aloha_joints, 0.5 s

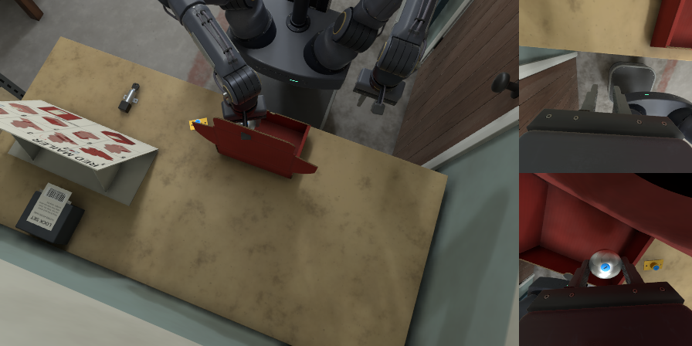R joints -9 44 42 74 -42 88 22, 479 1 100, 0 0 -100, 52 -86 0, 57. L joints 9 -9 8 106 -19 83 1, 320 301 151, 0 0 -100, 0 -100 0, 28. Torso joints 343. Base. Camera 836 177 1049, -24 -9 -97, -36 93 1
[0.159, -0.158, 0.147, 1.844, -0.330, 1.450, 0.021, 0.25, -0.155, 0.771, 0.733, 1.300, -0.728, 1.536, 0.391, 0.52, 0.343, 0.000, 0.000, 0.000]

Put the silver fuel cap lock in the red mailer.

[0.159, -0.158, 0.148, 1.841, -0.330, 1.453, 0.021, 0.25, -0.107, 0.822, 0.722, 1.409, -0.781, 1.407, 0.436, 0.43, 0.342, 0.000, 0.000, 0.000]
